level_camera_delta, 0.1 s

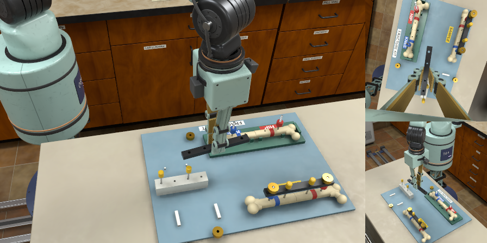R 87 638 563, 4 100 -1, 31 -2 -95, 17. Base. Camera 775, 1 71 70, 100 -1 0

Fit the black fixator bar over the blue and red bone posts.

R540500537501504500493 B500500500
